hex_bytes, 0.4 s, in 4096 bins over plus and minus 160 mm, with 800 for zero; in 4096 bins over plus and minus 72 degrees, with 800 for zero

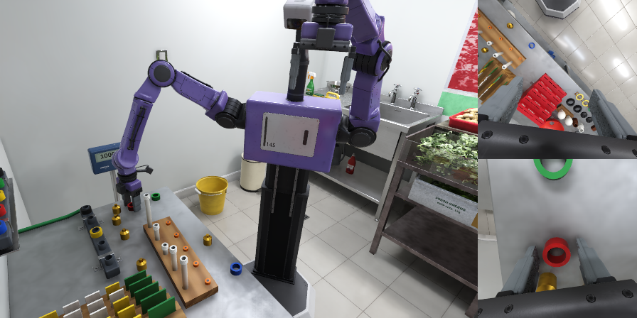R -398 687 932, 0 100 0, 81 0 -59, 54. L 176 123 623, 0 100 0, 96 0 -28, 94. Base. Camera 704, 2 44 90, 100 -4 0

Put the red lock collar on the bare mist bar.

7EE80978A800800800A86800800800800800800000800800800
